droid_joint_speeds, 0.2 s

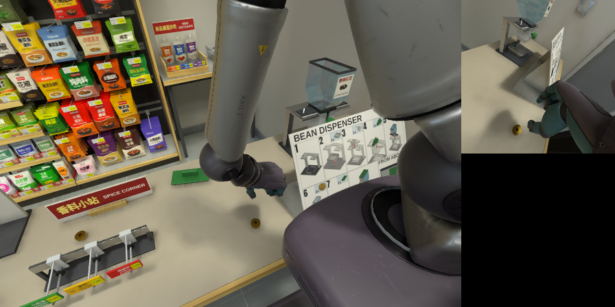R joints -41 39 5 128 129 -51 1, 326 98 974, 16 -4 -99, 6 -100 5, 26, tips 15 18 124, 15 75 125, 6 44 75, -10 40 66, -22 39 59. Torso joints 822. Base. Camera -7 296 1419, 73 -26 -63, -38 -92 -6

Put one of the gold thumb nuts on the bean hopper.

[-0.18, 0.59, -0.05, -0.28, -0.07, 0.19, 0.28, 0.73, 0.000, 0.000, 0.000, 0.000, 0.000, 0.000, 0.000, 0.000, 0.000, 0.000, 0.000, 0.000, 0.000, 0.000, 0.000, 0.003, 0.000, 0.000, 0.00]
